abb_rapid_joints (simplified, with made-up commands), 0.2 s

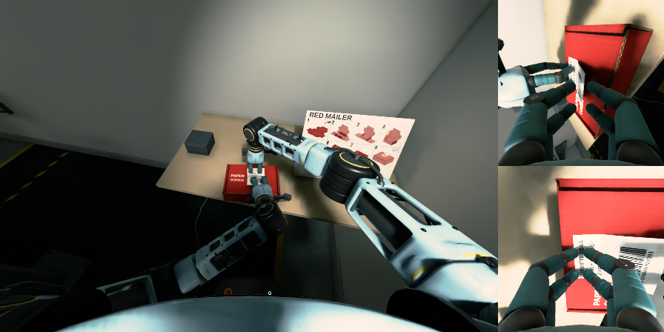R joints 70 1 -84 44 70 -79 -134, 565 -26 88, 3 -1 -100, -100 2 -4, 7, tips 18 -11 131, 19 12 131, -19 11 131, -19 -11 131. L joints 10 -2 -59 98 -42 -82 63, 457 -33 118, 81 11 -58, -58 -3 -81, 14, tips 19 15 131, 19 -15 131, -19 -15 131, -19 15 131. Torso joints 774. Base. Head 0 52. Camera 121 0 668, 62 0 -79, 0 -100 0
T_ROB_R: MoveAbsJ [69.6,0.7,-83.5,44.2,69.6,-78.8,-134.3], v10, fine, tool0;
T_ROB_R: g_MoveTo 6.6;
T_ROB_R: Set_thumb [18.4,-11.2,131.1];
T_ROB_R: Set_index [18.6,11.6,131.2];
T_ROB_R: Set_middle [-18.6,10.5,130.7];
T_ROB_R: Set_ring [-18.6,-10.8,131.2];
T_ROB_L: MoveAbsJ [9.6,-1.9,-58.8,98.0,-42.1,-81.6,62.6], v10, fine, tool0;
T_ROB_L: g_MoveTo 13.9;
T_ROB_L: Set_thumb [19.0,15.3,131.5];
T_ROB_L: Set_index [18.6,-14.8,131.0];
T_ROB_L: Set_middle [-18.6,-14.6,131.1];
T_ROB_L: Set_ring [-18.6,15.2,131.4];
Set_torso [774.5];
Set_base [0.0,0.0,0.0];
Set_head [0.1,52.0];

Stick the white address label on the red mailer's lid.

T_ROB_R: MoveAbsJ [68.7,0.1,-83.7,42.2,69.3,-76.8,-135.6], v40, fine, tool0;
T_ROB_R: g_MoveTo 2.7;
T_ROB_R: Set_thumb [18.4,-11.1,131.1];
T_ROB_R: Set_index [18.6,7.7,131.2];
T_ROB_R: Set_middle [-18.6,14.0,131.9];
T_ROB_R: Set_ring [-18.6,-11.6,131.3];
T_ROB_L: MoveAbsJ [8.5,1.9,-57.0,103.6,-40.2,-82.1,60.2], v150, fine, tool0;
T_ROB_L: Set_thumb [19.0,15.2,131.5];
T_ROB_L: Set_index [18.6,-14.9,130.9];
T_ROB_L: Set_middle [-18.6,-15.4,130.9];
T_ROB_L: Set_ring [-18.6,15.2,130.6];
Set_torso [773.5];
Set_base [-0.1,0.0,0.0];
